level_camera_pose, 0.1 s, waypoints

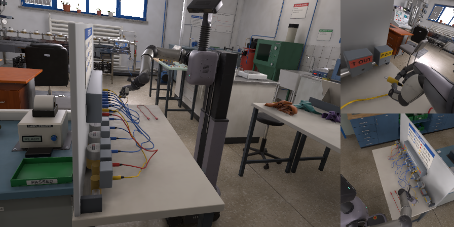R -269 423 1447, -42 86 -30, -58 0 81, 2, tips 14 28 90, 16 47 92, 6 38 53, -8 36 47. Base. Camera 1352, 3 32 95, 99 -10 0
R433606612458586470442500581002t500500500i500500500m500500500r500500500 B500500500

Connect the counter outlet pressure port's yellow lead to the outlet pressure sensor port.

R427605617453586479459500591000t502517490i503485490m500500501r500499501 B500499500
